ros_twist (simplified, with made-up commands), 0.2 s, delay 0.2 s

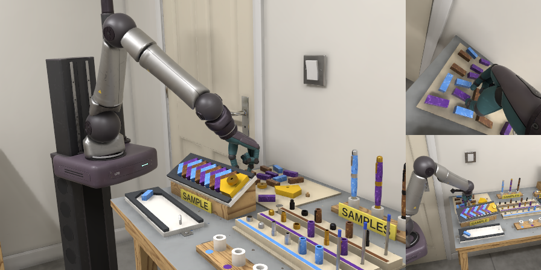R 529 149 905, 0 0 -100, 41 91 0, 10, tips 15 29 124, 15 66 125, 6 43 74, -10 40 66, -21 39 59. Base. Camera 1246 -856 1295, -64 74 -22, 76 65 -4

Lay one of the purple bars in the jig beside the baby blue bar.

twist: {linear: {x: -0.005, y: -0.003, z: -0.089}, angular: {x: 0.00, y: 0.00, z: 0.00}}
gripper: {position: 0.006}
thumb: {thumb_x: 0.001, thumb_y: 0.021, thumb_z: 0.000}
index: {index_x: 0.001, index_y: -0.024, index_z: 0.000}
middle: {middle_x: 0.000, middle_y: 0.000, middle_z: 0.000}
ring: {ring_x: 0.000, ring_y: 0.000, ring_z: 0.000}
little: {little_x: 0.000, little_y: 0.000, little_z: 0.000}
cmd_vel: {linear: {x: 0.000, y: 0.000}, angular: {z: 0.00}}
